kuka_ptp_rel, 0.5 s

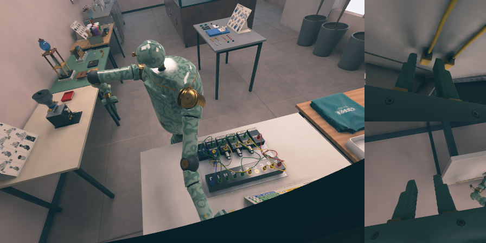R joints 110 17 130 103 -59 -115 38, 347 -405 151, 28 71 -65, -93 37 1, 26. L joints 56 27 91 38 -67 -99 136, 233 690 17, -66 15 -74, -22 -98 0, 26. Torso joints 380. Base. Camera 467 736 985, -37 -57 -73, -75 65 -13

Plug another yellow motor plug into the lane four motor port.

L: PTP_REL {A1 -0.69, A2 0.63, A3 0.22, A4 -1.28, A5 0.15, A6 0.45, A7 0.49}
